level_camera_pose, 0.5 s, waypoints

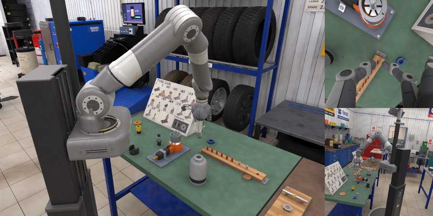R 190 623 1081, 2 100 7, 31 -7 95, 14, tips 0 -20 176, 30 123 159, 0 17 178, -30 124 157. Base. Camera 752, -1 40 91, 100 2 0
R547656520502600507531493595014t500500500i500500500m500500500r500500500 B500500500

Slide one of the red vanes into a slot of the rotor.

R558668518507600507569490572014t500500499i500503497m500501501r500501500
